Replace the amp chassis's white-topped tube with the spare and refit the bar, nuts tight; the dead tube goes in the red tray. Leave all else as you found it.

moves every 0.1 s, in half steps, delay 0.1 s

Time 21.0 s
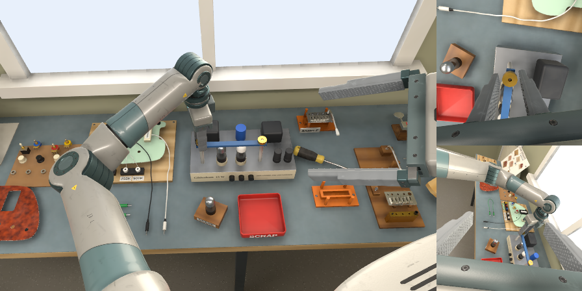C552 R532605337419549533522473594128e640620357 L479701408500600499471500596035e423650346

L501498498500590500500
L499498497502624501500
L499498497503640499500
L499498497500644500500
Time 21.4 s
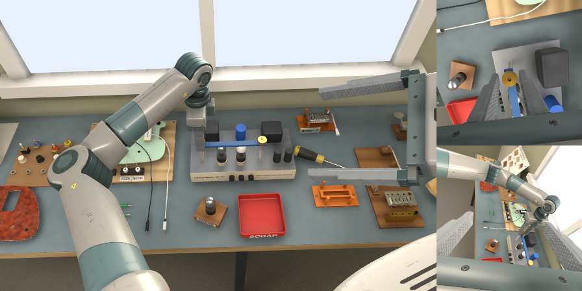C552 R532605337419549533522473594128e640620357 L479701408500600500520500598035e422648346

L501496498500646500500
L503496499500644500500
L501498498500644500500
L501498498500644500500
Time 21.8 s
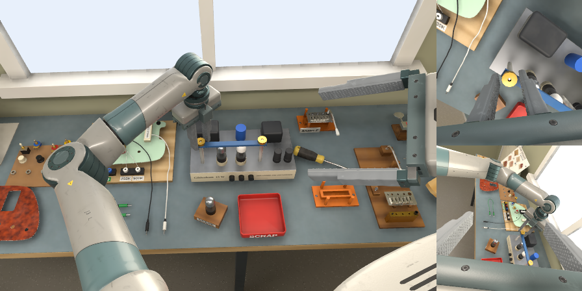C552 R532605337419549533522473594128e640620357 L479701408500600500586500552035e421645347

L501498498500646500500
L501498498500646500500
L501498498500646500500
L501496498500644500500
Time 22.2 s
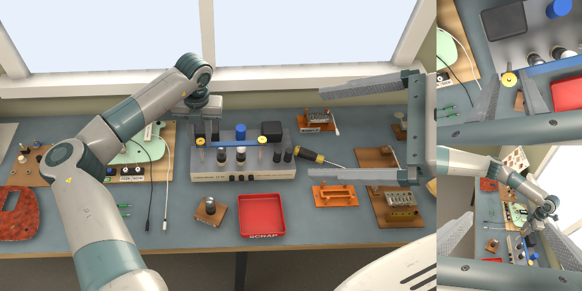C552 R532605337419549533522473594128e640620357 L479701408500600500596500472035e420643347

L501496498500644500500
L502498496500644500500
L500498496500646500500
L499498497500646500500
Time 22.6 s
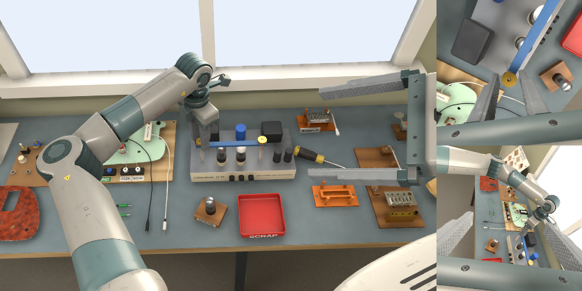C552 R532605337419549533522473594128e640620357 L479701408500600500545500410035e420641347

L501498498500646500500
L501498498500644500500
L501498498500644500500
L499498497500644500500
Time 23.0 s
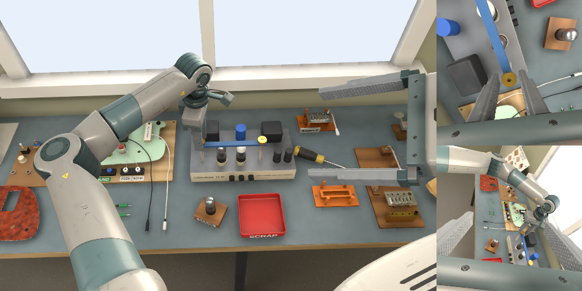C552 R532605337419549533522473594128e640620357 L479701408500600500464500407035e419639347

L501498498500646500500
L501498498500646500500
L501498498500646500500
L502496496499644502500
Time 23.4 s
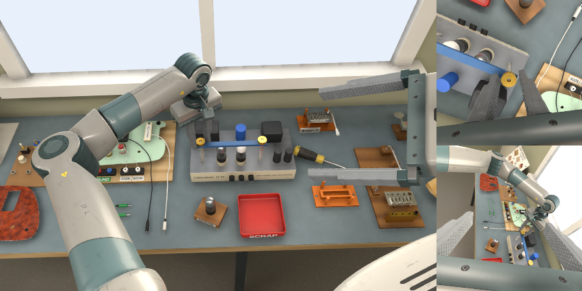C552 R532605337419549533522473594128e640620357 L479701408500600500407500464035e419638347

L502496496500636500500
L502498496500598500500
L501498498500556500500
hold
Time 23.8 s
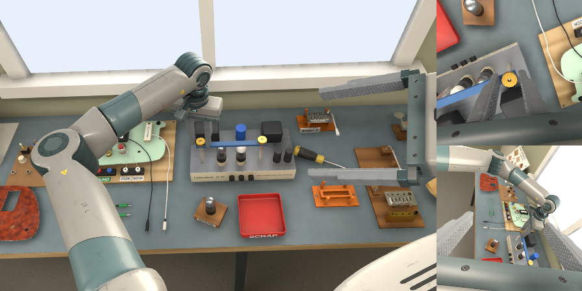C552 R532605337419549533522473594128e640620357 L479701408500600500405501532035e419637347

L501498498500506500465
hold
hold
hold
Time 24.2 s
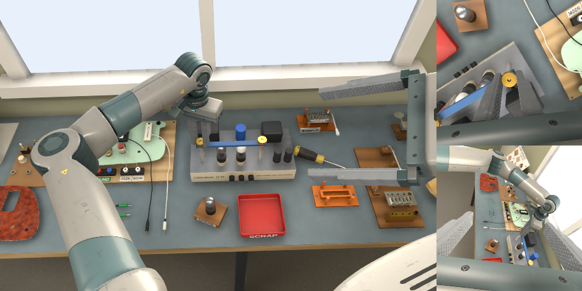C552 R532605337419549533522473594128e640620357 L479701408500600500407500537025e419636347

L501498498500492500500
L501498498500454500500
L501498498500408500500
L501498498500374500500
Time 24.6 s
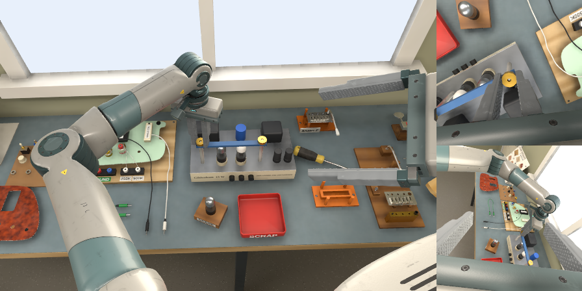C552 R532605337419549533522473594128e640620357 L479701408500600500401500517024e419637347

L501498498500360500500
L501498498500356500500
L501498498500356500500
L501498498500356500500
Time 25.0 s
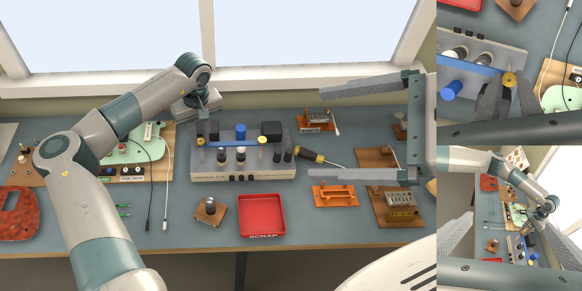C552 R532605337419549533522473594128e640620357 L479701408500600500420500441024e419638347

L501498498500354500500
L499498497500354500500
L499498497500354500500
L499498497500354500500
